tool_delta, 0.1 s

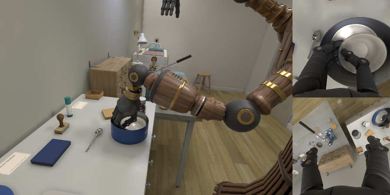R 132 -71 942, 0 100 0, -51 0 -86, 126, tips 0 -75 145, 23 74 147, 0 74 147, -23 74 147. L -73 381 563, -25 96 9, 91 20 36, 0, tips 0 7 143, 23 -6 147, 0 -9 148, -23 -5 146. Camera 1274, 3 40 91, 100 -7 0

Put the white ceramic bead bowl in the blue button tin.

R503499499500500500500 L499501499500500500501t500490495i500506497m500514493r500504498
